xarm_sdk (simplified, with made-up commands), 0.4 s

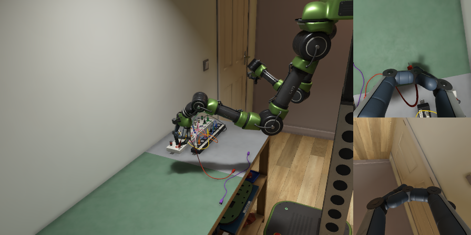R 533 -502 1064, 55 -65 -52, 83 48 28, 0, tips 0 -18 146, 12 -22 97, -12 20 146. L 597 485 985, 12 31 -94, 97 -25 4, 0, tips 0 10 146, 12 21 97, -12 -10 144. Base. Camera -49 1503 1624, 50 -78 -39, -86 -51 -7
right.set_servo_cartesian([533.2, -501.9, 1064.2, 151.4, 53.8, 96.4])
right.set_gripper_position(0)
right.move_thumb(0.0, -17.5, 145.9)
right.move_index(11.5, -21.8, 97.5)
right.move_middle(-11.5, 19.7, 146.4)
left.set_servo_cartesian([596.8, 485.5, 985.0, 177.7, -19.4, 76.3])
left.set_gripper_position(0)
left.move_thumb(0.0, 9.9, 146.0)
left.move_index(11.5, 21.3, 97.3)
left.move_middle(-11.5, -9.9, 143.7)
base.move(0.0, 0.0, 0.0)

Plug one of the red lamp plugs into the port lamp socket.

right.set_servo_cartesian([533.0, -501.9, 1064.2, 151.4, 53.7, 96.4])
right.set_gripper_position(3)
right.move_thumb(0.0, -17.6, 145.9)
right.move_index(11.5, -21.2, 97.0)
right.move_middle(-11.5, 20.3, 146.6)
left.set_servo_cartesian([655.5, 388.9, 1015.0, 172.3, -7.7, 79.8])
left.move_thumb(0.0, -1.6, 141.4)
left.move_index(11.5, 21.4, 97.8)
left.move_middle(-11.5, 7.7, 135.1)
